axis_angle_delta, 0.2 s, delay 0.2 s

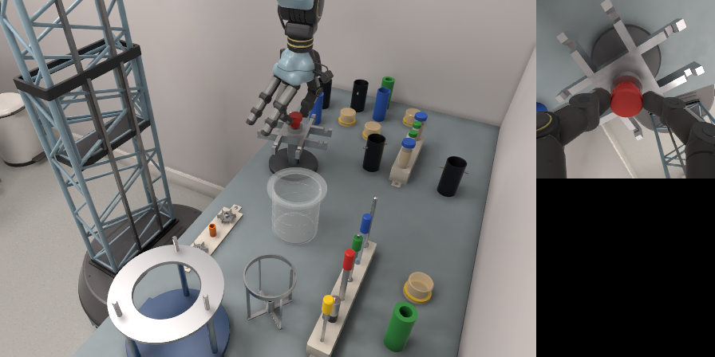R 501 160 174, 0 0 -100, -36 -93 0, 30, tips 0 -27 176, 30 122 159, 0 26 178, -30 123 159. Base. Camera 917 -676 746, -39 65 -65, 86 51 0

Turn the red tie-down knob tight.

position: 0.0 0.1 -0.1; rotation: 0.00 -0.01 -1.00 42.3; gripper: 1.4; thumb: 0.0 2.7 -1.3; index: 0.0 -1.2 1.0; middle: 0.0 -4.4 -2.2; ring: 0.0 -1.4 1.0
base: 0.0 0.0 0.0
